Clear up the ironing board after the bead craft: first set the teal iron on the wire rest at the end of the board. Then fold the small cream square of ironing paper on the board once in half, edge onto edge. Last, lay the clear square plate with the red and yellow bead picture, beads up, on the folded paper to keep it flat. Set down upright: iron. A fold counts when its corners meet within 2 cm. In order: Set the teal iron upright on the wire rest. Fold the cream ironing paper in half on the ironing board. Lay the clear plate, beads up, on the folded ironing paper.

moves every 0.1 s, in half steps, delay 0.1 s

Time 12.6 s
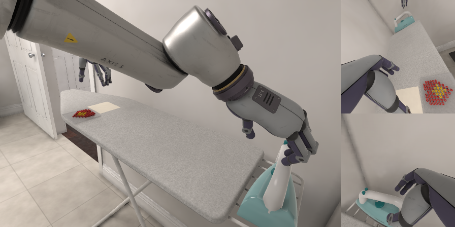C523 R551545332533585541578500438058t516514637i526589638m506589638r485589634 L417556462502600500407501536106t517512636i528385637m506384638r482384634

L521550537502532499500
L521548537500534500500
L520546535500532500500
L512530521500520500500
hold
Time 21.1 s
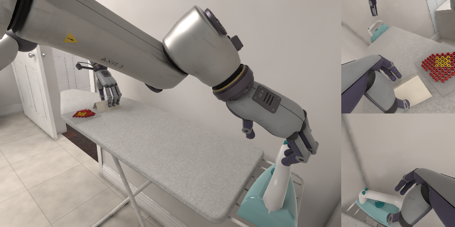C523 R551545332533585542578500438058t516514637i526589638m506589638r485589634 L428580467502600500428501569055t517485637i526414638m506412637r485410634

Lt500496500i500504500m500504500r500505500
Lt500496500i500504500m500504500r500506500
Lt500496500i500504500m500504500r501506499
Lt500496500i500504500m500504500r501506499
Lt500496500i500504500m500504500r501506500
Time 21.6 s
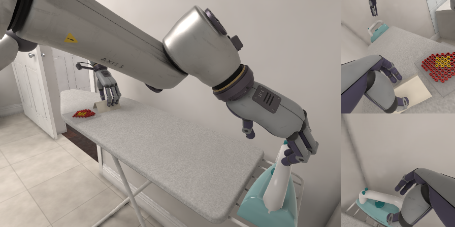C523 R551545332533585542578500438058t516514637i526589638m505589638r485589634 L428580467502600500428501569043t517479637i525421638m506418637r486419634

Lt500496500i500504500m500504500
Lt500496500i500504500m500504500r500504500
Lt500496500i500504500m500504500r500505500
Lt500496500i500504500m500504500r500505500
L500498500t500496500i500504500m500504500r500505500
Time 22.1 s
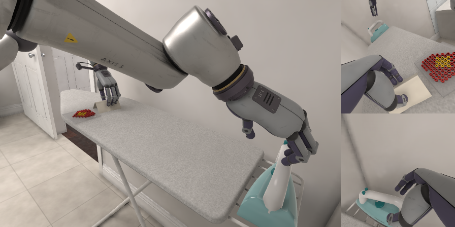C523 R551545332533585542578500438058t516514637i526589638m506589638r485589634 L428580467502600500428501569031t517473637i524427638m506425637r486427634

Lt499496500i500504500m500504500r500505500
L501496502t499496500i500504500m500504500r500505500
Lt500496500i500504500m500504500r500505500
L500498500t500496500i500504500m500504500r500505500
Lt500496500i500504500m500504500r500505500
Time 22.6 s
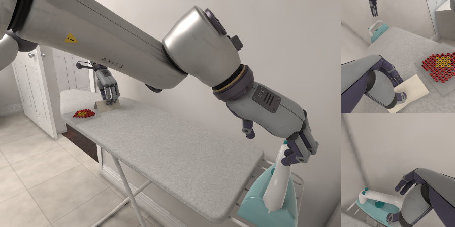C523 R551545332533585542578500438058t516514637i526589638m506589638r485589634 L428580467502600500428501569019t517468637i524433638m506431637r487434634

L500498500t500495500i500504500m500504500r500505500
L500498500t500495500i500504500m500504500r500505500
L500496500t500495500i500504500m500504500r500505500
Lt500495500i500504500m500504500r500505500
L500500500499500498500t500495500i500504500m500504500r500505500
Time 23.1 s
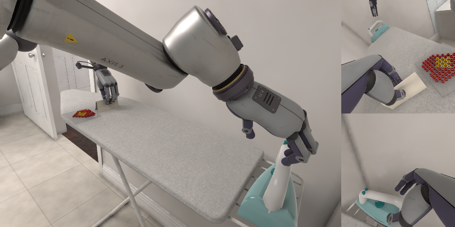C523 R551545332533585542578500438058t516514637i526589638m506589638r485589634 L428579467502600500428501569006t517461637i523439638m505437637r488442634

L494500507491500491500t500495500i500505500m500504500r500505500
L488500512483500481500t500495500i500505500m500504500
L484502514477500478500t500494499i500505499m500504500
L486500513477500478500t500493499i500505498m500504500
L487500515478500477500t500495499i500503499m500504500
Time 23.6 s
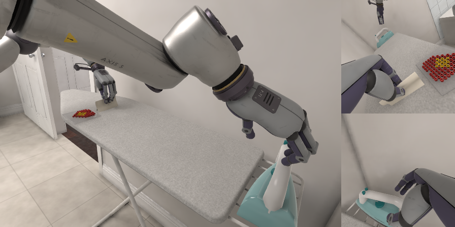C523 R551545332533585542578500438058t516514637i526589638m505589638r485589634 L426579469515598487429520568000t517457638i523443639m505443638r488447634

L485502516478500477500t500497499i500503499m500502500
R500500500 L484504514478500477500t500492497i499506498m500501499
L486502513479500479500t501488496i499508497m500502498
L493500508485500487500t501485495i499509497m500503498
hold
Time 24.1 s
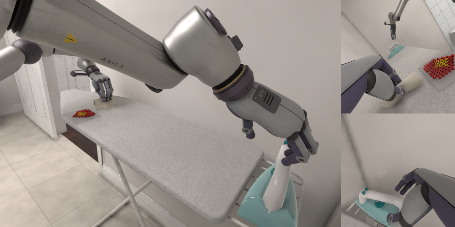C523 R551545332533585542578500438058t516514637i526589638m506589638r485589634 L423579472535589470436546562000t517457638i523443639m506444637r488448634

hold
L500502500
hold
hold
Lt500502499
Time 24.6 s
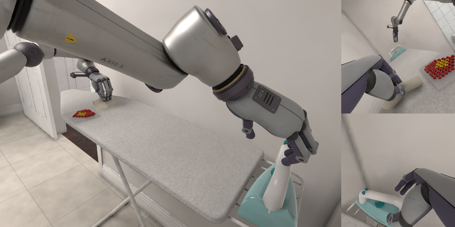C523 R551545332533585542578500438058t516514637i526589638m506589638r485589634 L423579472535588468436547561000t517457638i523443639m506445637r488448634

hold
Lt499509502
Lt499509502
Lt499509501
Lt499507500
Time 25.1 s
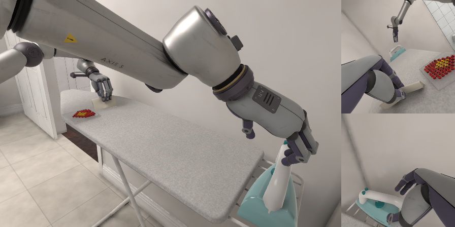C523 R551545332533585542578500438058t516514637i526589638m505589638r485589634 L423579472535588468436547561002t515468639i522451636m505447636r488448634

Lt499507500
Lt498509500
Lt498509500
Lt498509500
Lt499509500
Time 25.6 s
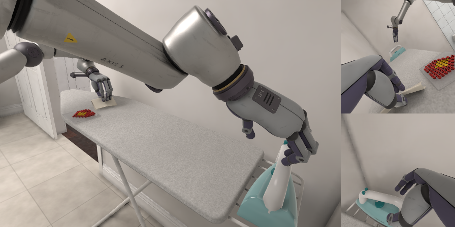C523 R551545332533585542578500438058t516514637i526589638m505589638r485589634 L423579472535588468436547561015t513480639i522451636m506447636r488448634

Lt499509500
Lt499508499
L495500504t504475498i501489502m500489502r499489500
L481498517t505478498i502480502m500486501r499484500
L468496530503500501500t504487498i502477502m500485501r498482500
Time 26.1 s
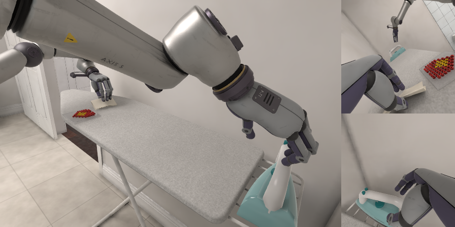C523 R551545332533585542578500438058t516514637i526589638m505589638r485589634 L422578473535588468436547561014t515470638i523442638m506438638r487438634

L467492533508500507500t502507498i502479500m500482500r498483500
L473488528514500516500t500515499i502481500m500481500r498483500
L477486522521500521500t500514500i501485500m500483500
L480482518524500524500r499490500
L483480516525500526500
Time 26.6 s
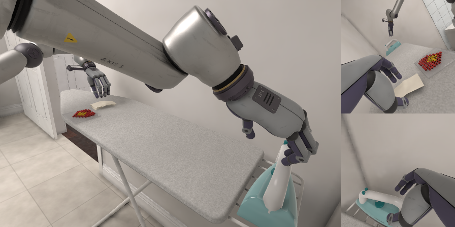C523 R551545332533585542578500438058t516514637i526589638m505589638r485589634 L414575481522596482431528567054t516483637i526413638m505413638r485415634

L484482518525500526500i500499500
L483482516525500526500
L486484513522500525500
L493490508514500516500
L497496503
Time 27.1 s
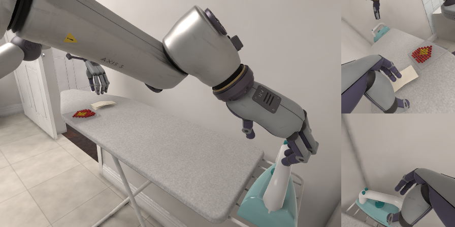C523 R551545332533585541578500438058t516514637i526589638m506589638r485589634 L409571485501600501428500569056t516485637i526413638m506412638r485412634

hold
hold
L511522495503504503500
L518542492507506506500
L516548493505504506500
L511542495
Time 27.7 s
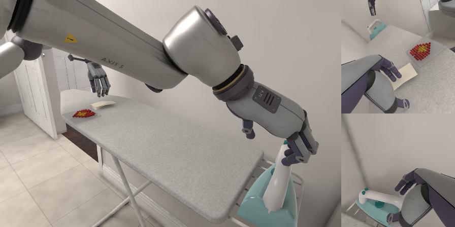C523 R551545332533585542578500438058t516514637i526589638m505589638r485589634 L411577485498600504430496571056t516485637i526413638m505412638r485412634

L506538495
L503532497
L502520499
L502508499
hold
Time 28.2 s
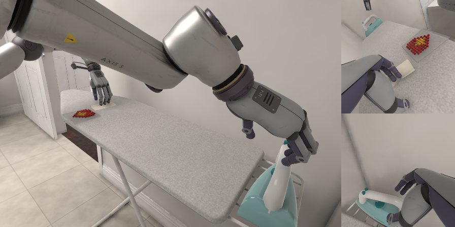C523 R551545332533585542578500438058t516514637i526589638m506589638r485589634 L412585484497600504430495571056t516485637i526413638m506413638r485412634

hold
L495484504
L491464509
L488448512
L488442512
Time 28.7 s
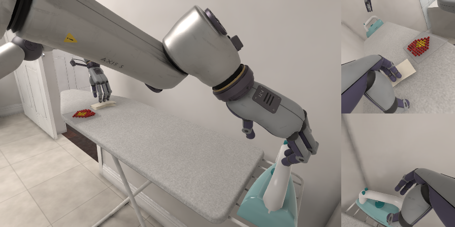C523 R551545332533585542578500438058t516514637i526589638m505589638r485589634 L411578485498600505430495571056t516485637i526413638m505412638r485412634

L487444500
L489454481
L494470457499498498500
L498490437
L497498420497496497500
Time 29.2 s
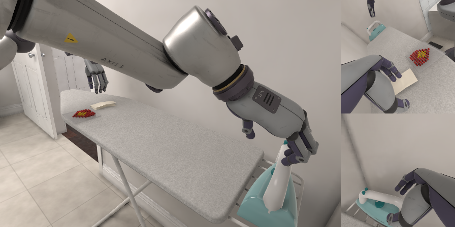C523 R551545332533585542578500438058t516514637i526589638m505589638r485589634 L409568478498600504429496570056t516485637i526413638m506412638r485412634

L495500408497496497500
L495500401497496497500
L497502401497498497500
L498502400497498497500
L497500401497498497500
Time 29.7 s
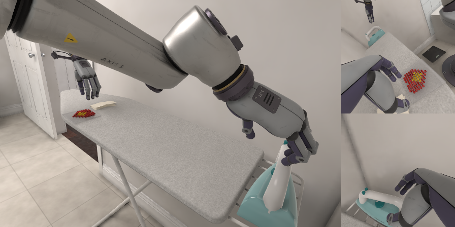C523 R551545332533585542578500438058t516514637i526589638m505589638r485589634 L408569452501600502427499568056t516485637i526413638m505412638r485412634

L497502427497498497500
L499500468
hold
L500500500
hold
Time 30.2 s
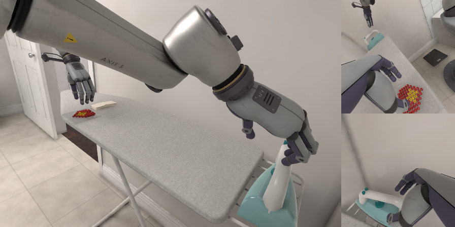C523 R551545332533585542578500438058t516514637i526589638m505589638r485589634 L408569442502600501426501567056t516485637i526413638m505412638r485412634

Lt500502500i500496499m500499500
Lt500517500i502479496m500488499r499494499
Lt499535495i504461489m500467493r498478497
Lt499546484i505455481m500458486r496458488
Lt499536482i504464480m500458480r495452479
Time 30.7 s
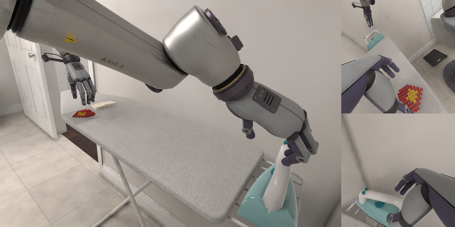C523 R551545332533585542578500438058t516514637i526589638m506589638r485589634 L408569442502600501426501567106t516518633i530375628m505382632r483390631

Lt500522484r497468483
Lt501509491m500486490
Lt501504495r499494495
hold
Lt500497502i500501501m500501501r500501501
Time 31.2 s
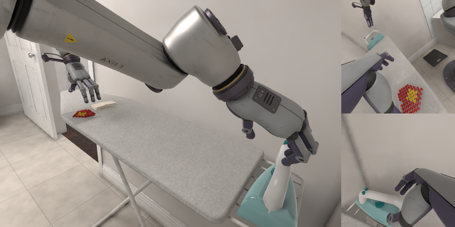C523 R551545332533585542578500438058t516514637i526589638m506589638r485589634 L408569442502600501426501567106t517540616i532356614m506355615r479356612

L500512500t500492508i499506507m500507507r501508508
L500530500t500488510i499511511m500512511r501512511
L500542500t500489509i499512511m500512511r501512510
L500544500i499505504m500503503r500504503
L498542501t500493504i500505502m500501499r500503502
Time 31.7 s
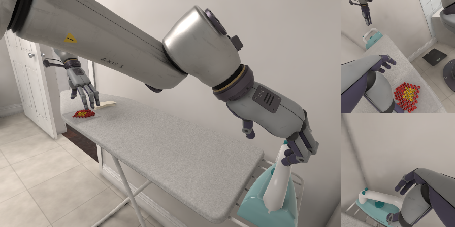C523 R551545332533585542578500438058t516514637i526589638m506589638r485589634 L408577442502600500426501567106t516527627i530368626m506367627r481369624

L498540501t500505497i500504503m500503502r500503502
L500536500t500502499
L500532500t500502499
L500526500t500498501i500501501m500502502
L500522500t500498501i500501501m500500501
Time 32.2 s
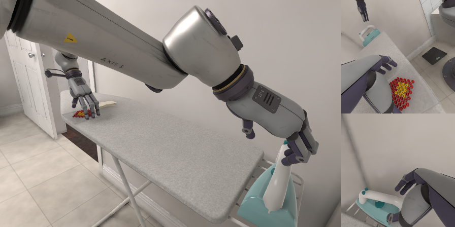C523 R551545332533585542578500438058t516514637i526589638m506589638r485589634 L408586442502600500426501567106t516527627i530372629m505370629r481371625

L500514500t500489505i499509504m500505502
Lt500499500i500501500m500501500
Li500498499
Lt500503498m500498500
Lt500501500i500499500m500500501
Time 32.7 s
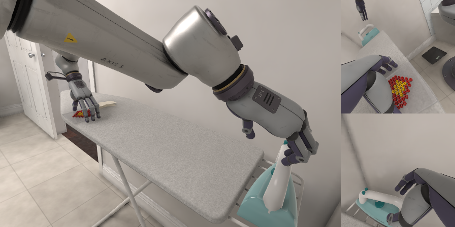C523 R551545332533585542578500438058t516514637i526589638m505589638r485589634 L408588442502600501426501567106t516525628i530373630m506371629r481371626

Lt500495504i499506504m500506504r501505504
Lt500489507i499512507m500512507r501511507
Lt500489507i499513507m500512507r501511507
Li499512505m500513505r501511505
Lt500489504i499507503m500508503r500504502
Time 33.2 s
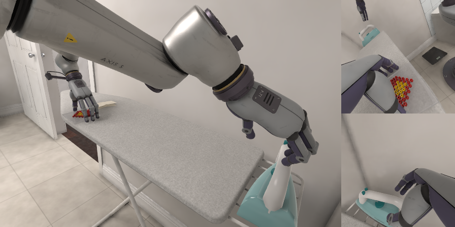C523 R551545332533585542578500438058t516514637i526589638m506589638r485589634 L408587442503600500426502567106t516519633i529383636m506378636r482384633

L498508501t500489504m500508502r500504501
Lt500494503i500499500
Lm500508502r500501500
hold
hold
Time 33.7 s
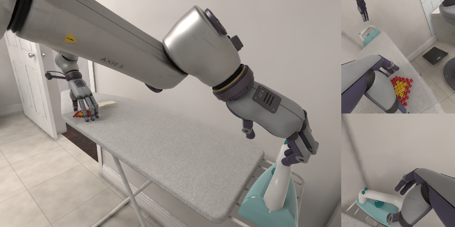C523 R551545332533585542578500438058t516514637i526589638m506589638r485589634 L408587442503600500426502567106t516518634i529383636m506380637r482385634

hold
Lt501494502i500503501m500503500
Lt501490504i500505502m500504501
Lt501488504i500506502m500505501r500502501
hold
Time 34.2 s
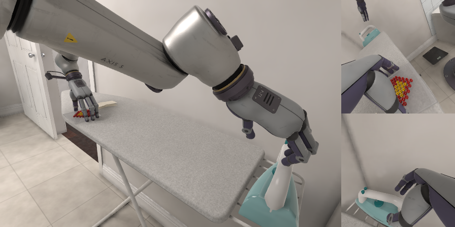C523 R551545332533585542578500438058t516514637i526589638m505589638r485589634 L408587442503600501426502567106t515516634i529383637m506380636r482385634

Lt502489504
Lt503490503
hold
hold
L497500499
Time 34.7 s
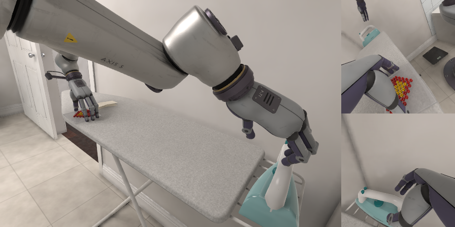C523 R551545332533585542578500438058t516514637i526589638m505589638r485589634 L408587442503600501426502567106t515516634i529383637m506380636r482385634

L497484499
L499462498
L502442499t499490503i499507502r500501500
L500432500
L500430500
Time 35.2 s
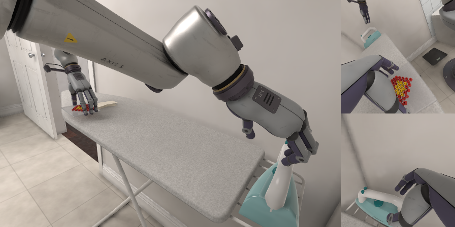C523 R551545332533585542578500438058t516514637i526589638m505589638r485589634 L408576442502600501426501567106t516515635i529383636m505383637r483387634

L500448500
hold
L500496500
L500500500
L501500502
L508500527
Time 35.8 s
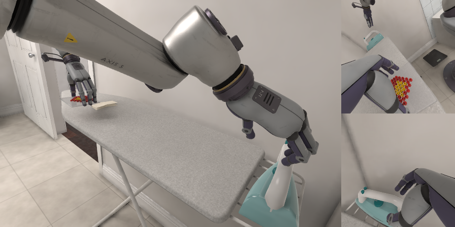C523 R551545332533585542578500438058t516514637i526589638m505589638r485589634 L408569442502600501426501567106t516515635i529383636m505383637r483387634

L517500562
L522502582500502500500
L524502586
L524502588500502500500
L524502588
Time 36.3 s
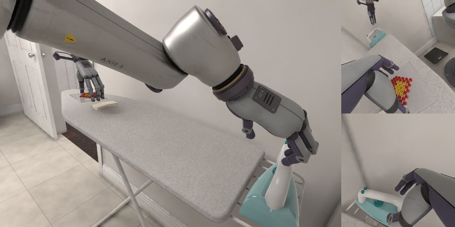C523 R551545332533585542578500438058t516514637i526589638m506589638r485589634 L413569460502600500427501568106t516515635i529383636m506383637r483387634

L523502584
L522506578t499490503i500508503
L519518551500502500500
L515534519
L515540495502500499500
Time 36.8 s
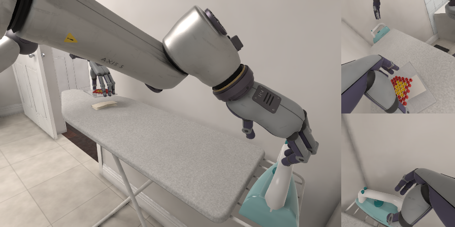C523 R551545332533585541578500438058t516514637i526589638m505589638r485589634 L418572478502600499428502569106t514515634i529384637m506383637r483387634

L517540484
L517536484t502490503i500506502
L512534488
L507530492
L505526496
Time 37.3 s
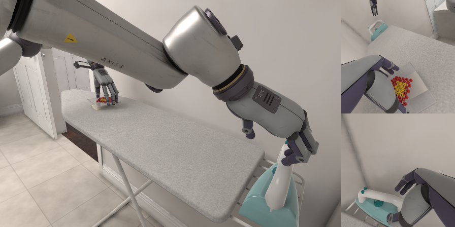C523 R551545332533585542578500438058t516514637i526589638m505589638r485589634 L422582475502600500428501569106t515515634i529384637m505383637r483387634

L504518498
hold
L500500500
hold
Lt500490503i500506502m500502500
Lt500496501i500503501m500501500
Lt500501500i500499500m500499500
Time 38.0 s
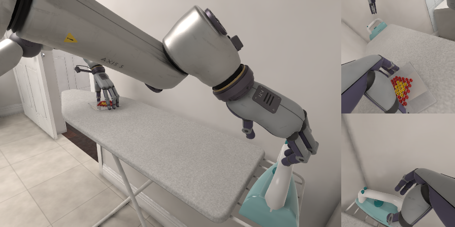C523 R551545332533585542578500438058t516514637i526589638m505589638r485589634 L422585475502600500428502569106t515516634i529384637m505383637r483387634

Lm500499499r500499500
Lt500501499i500498499m500498499r500498500
Lt500502498i500497498m500497498r500497499
Lt500504498i501495497m500495498r499495498
Lt501507495i501489493m500491494r499492495
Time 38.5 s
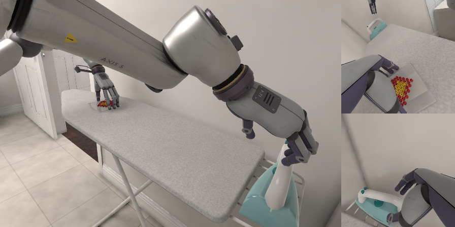C523 R551545332533585542578500438058t516514637i526589638m505589638r485589634 L422585475502600500428502569106t515519632i529380635m506379635r482383633

Lt501507496i501492494m500492495r499492495
Lt500505497r499491494
Lt500502499
Lt501500499
Lt501500499
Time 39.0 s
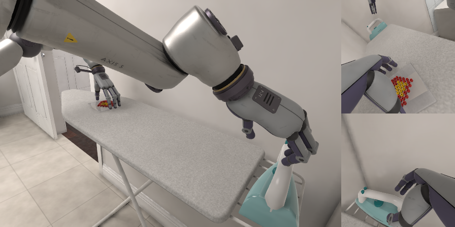C523 R551545332533585542578500438058t516514637i526589638m506589638r485589634 L422585475502600500428502569106t516526629i530372629m505371630r481372626

Lt500500499
hold
L500484500
L500458500
L495440494t501500500
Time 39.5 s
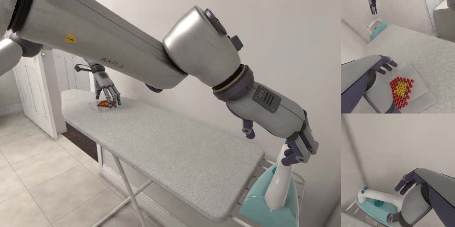C523 R551545332533585542578500438058t516514637i526589638m506589638r485589634 L422581475502600500428502569106t516525628i530372629m505371630r481372626

L488438488
L477436473
L467438460
L456436452
L453436449
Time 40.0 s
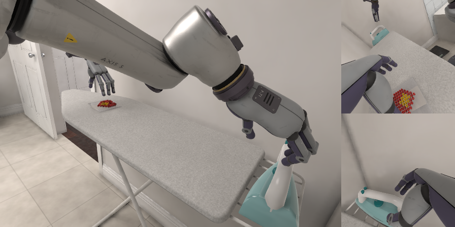C523 R551545332533585542578500438058t516514637i526589638m505589638r485589634 L415564467502600500428501569106t517525628i530372629m506371630r481372626

L467452460
L486480484
hold
hold
hold
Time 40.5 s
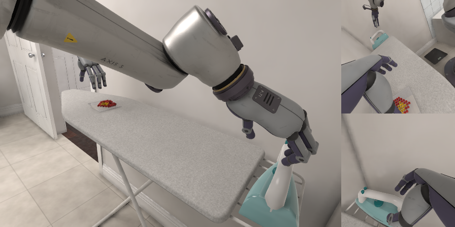C523 R551545332533585542578500438058t516514637i526589638m506589638r485589634 L411558462502600500428501569106t517525628i530372629m506371630r481372626

hold
hold
hold
hold
hold
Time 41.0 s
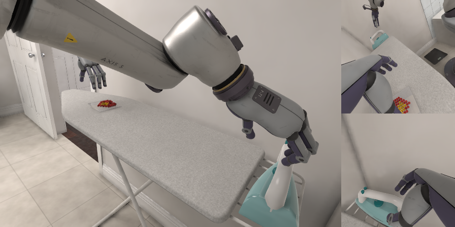C523 R551545332533585542578500438058t516514637i526589638m506589638r485589634 L411558462502600500428502569106t517525628i530372629m505371630r481372626

hold
hold
hold
hold
hold
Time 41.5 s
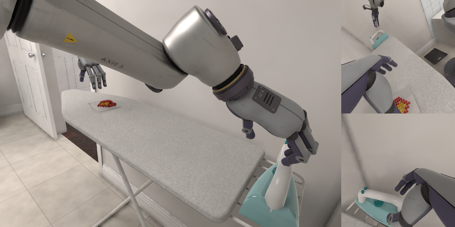C523 R551545332533585542578500438058t516514637i526589638m506589638r485589634 L411558462502600500428502569106t517525628i530372629m505371630r481372626

done
